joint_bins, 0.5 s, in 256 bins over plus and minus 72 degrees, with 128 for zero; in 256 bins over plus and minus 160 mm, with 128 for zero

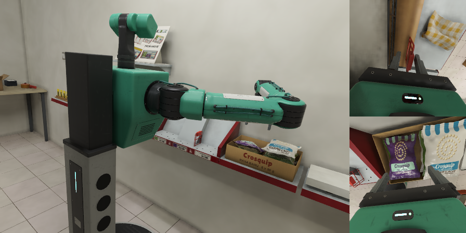R joints 91 64 -84 95 88 -92 31, 611 -427 182, 9 0 -100, 0 -100 0, 110. L joints 82 51 -83 32 87 -86 -109, 678 688 65, 0 -1 -100, -100 0 0, 38. Torso joints 603. Base. Camera -554 -712 496, 78 57 -26, 60 -79 8

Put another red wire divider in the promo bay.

128 128 128 128 128 128 128 254 128 129 128 130 128 129 129 1 128 128 128 128
